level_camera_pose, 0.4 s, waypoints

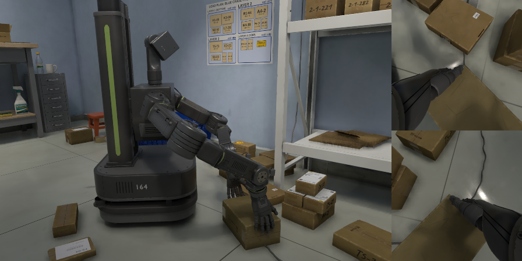R 226 554 1007, -9 68 73, 36 70 -62, 29, tips 58 74 73, 27 111 91, 5 119 95, -18 112 92, -39 94 80. L 188 554 1134, 32 69 -65, 4 -70 -72, 27, tips 57 -74 73, 27 -111 91, 5 -118 96, -18 -111 92, -39 -93 80. Base. Camera 673, -1 22 97, 100 3 0
R556638502491568573536570438029t500500500i500500500m500500500r500500500l500500500 L547638534532569435504430428027t500500500i500500500m500500500r500500500l500500500 B500500500

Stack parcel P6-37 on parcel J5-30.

R557601501491568573536570439032i500502497m500503497r499503497l500502498 L547601534533568435504430429031i501497497m500496497r499496496l499497498
